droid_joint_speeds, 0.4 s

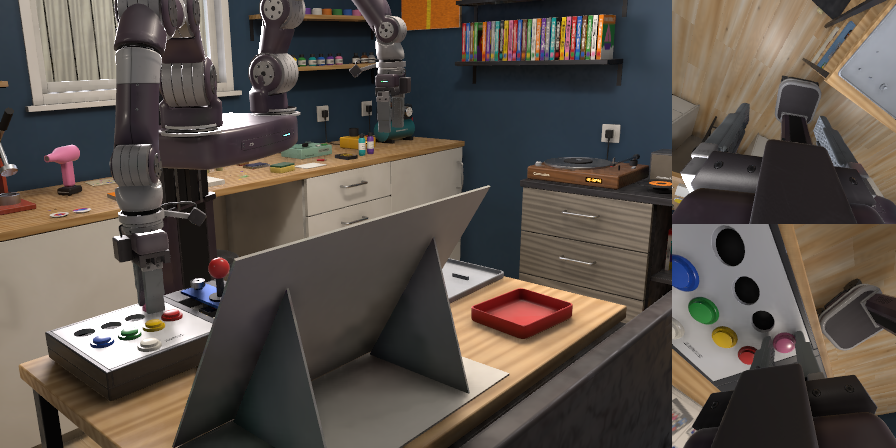R joints 68 34 46 76 1 23 55, 209 -553 879, 0 0 -100, -83 56 0, 32. L joints 0 13 10 120 0 37 0, 380 188 1087, 0 0 -100, 0 -100 0, 94. Torso joints 794. Base. Camera 886 -1358 1263, -38 89 -25, 92 39 -3

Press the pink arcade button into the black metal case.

[0.00, 0.01, 0.00, 0.00, -0.02, 0.00, 0.02, 0.50, 0.00, 0.00, 0.00, 0.00, 0.00, 0.00, 0.01, 0.00, 0.001, 0.000, 0.000, 0.000]
